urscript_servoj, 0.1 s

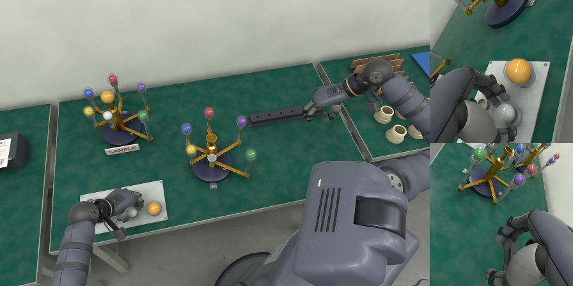R joints 122 115 -101 125 109 -81 -31, 316 -411 203, -1 0 -100, 71 70 0, 37, tips 15 21 124, 24 73 125, 6 73 125, -10 41 66, -22 39 59. L joints 69 55 -81 93 104 -54 -48, 530 203 37, 0 0 -100, -25 97 0, 34, tips 15 -21 124, 24 -71 126, 6 -70 125, -10 -40 61, -21 -40 55. Torso joints 650. Base. Camera 98 242 1008, 39 -36 -85, -67 -74 1
servoj([2.1238, 2.0109, -1.7667, 2.1862, 1.9052, -1.4086, -0.5433]) # right
rq_move(155) # right
set_thumb([0.015, 0.021, 0.124]) # right
set_index([0.024, 0.073, 0.125]) # right
set_middle([0.006, 0.073, 0.125]) # right
set_ring([-0.010, 0.041, 0.066]) # right
set_little([-0.022, 0.039, 0.059]) # right
servoj([1.2044, 0.9520, -1.4188, 1.6211, 1.8159, -0.9463, -0.8332]) # left
rq_move(165) # left
set_thumb([0.015, -0.021, 0.124]) # left
set_index([0.024, -0.071, 0.126]) # left
set_middle([0.006, -0.070, 0.125]) # left
set_ring([-0.010, -0.040, 0.061]) # left
set_little([-0.021, -0.040, 0.055]) # left
set_torso([0.650])
set_base([0.000, 0.000, 0.0000])

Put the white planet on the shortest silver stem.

servoj([2.1241, 2.0125, -1.7657, 2.1860, 1.9060, -1.4098, -0.5446]) # right
rq_move(156) # right
set_little([-0.021, 0.039, 0.059]) # right
servoj([1.2719, 0.9743, -1.4047, 1.6734, 1.8266, -0.9993, -0.7709]) # left
rq_move(204) # left
set_thumb([0.016, -0.033, 0.122]) # left
set_index([0.023, -0.066, 0.125]) # left
set_middle([0.006, -0.066, 0.123]) # left
set_ring([-0.010, -0.040, 0.059]) # left
set_little([-0.021, -0.040, 0.053]) # left
set_base([0.000, 0.000, -0.0003])
